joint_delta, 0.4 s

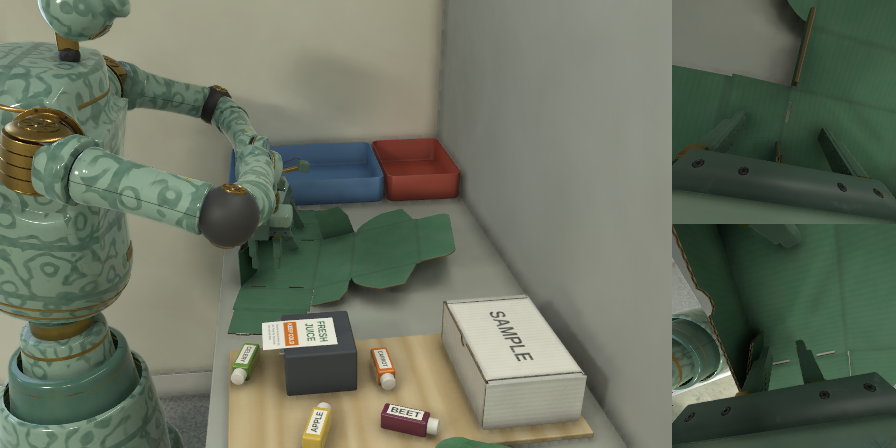R joints 88 24 -94 110 103 -95 35, 429 -39 43, 2 10 -99, 98 -18 0, 33. L joints 76 41 -88 117 69 -91 97, 497 137 18, 41 -8 -91, -18 -98 0, 100. Torso joints 249. Base. Camera 438 -1324 714, 9 90 -42, 99 -11 -1

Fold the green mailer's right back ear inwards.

R492617519517510510394501 L490499496494480510501500 B500500500
